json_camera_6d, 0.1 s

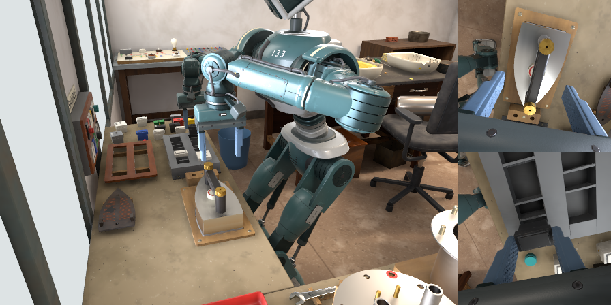R -136 -108 1286, -1 89 45, -96 11 -25, 44. L -20 2 813, 0 90 44, -96 12 -23, 75. Base. Camera 560, 0 -89 -45
{"right": {"position": [-0.136, -0.108, 1.286], "rotation": [0.269, 0.433, -0.860, -0.963, 0.111, -0.246], "gripper": 0.044}, "left": {"position": [-0.020, 0.002, 0.813], "rotation": [0.264, 0.427, -0.865, -0.965, 0.121, -0.234], "gripper": 0.075}, "base": [0.000, 0.000, 0.000]}

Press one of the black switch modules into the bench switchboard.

{"right": {"position": [-0.136, -0.098, 1.291], "rotation": [0.271, 0.432, -0.860, -0.963, 0.110, -0.247], "gripper": 0.035}, "left": {"position": [-0.020, 0.001, 0.813], "rotation": [0.264, 0.427, -0.865, -0.965, 0.121, -0.234], "gripper": 0.075}, "base": [0.000, 0.000, 0.000]}
